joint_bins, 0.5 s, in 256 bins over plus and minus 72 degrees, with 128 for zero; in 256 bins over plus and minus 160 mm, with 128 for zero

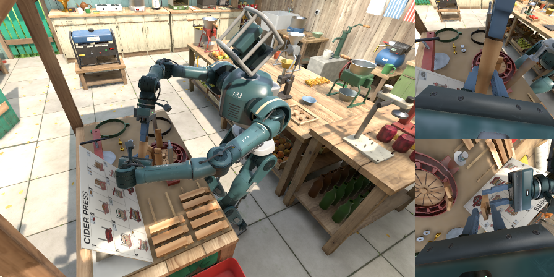R joints 101 14 -84 80 -88 73 -88, 543 59 288, 29 38 -88, 34 82 46, 27. L joints 82 21 -76 36 -41 98 -101, 570 97 219, -34 -82 -47, -89 44 -12, 29. Torso joints 378. Base. Camera 621 760 846, -36 -68 -64, -90 43 5

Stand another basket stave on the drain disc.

128 128 128 128 128 128 128 0 128 128 128 128 128 128 128 46 128 128 128 128
